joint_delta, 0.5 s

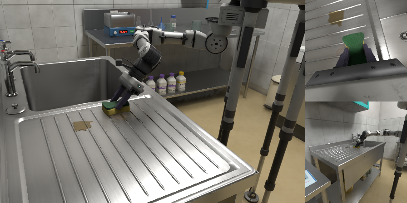R joints -7 91 -90 111 -127 79 77, 553 511 924, 44 45 -77, 71 -70 0, 43. Torso joints 609. Camera 187 1317 1368, 24 -87 -44, -96 -29 4

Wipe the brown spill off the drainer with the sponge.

R440500498459499515515498
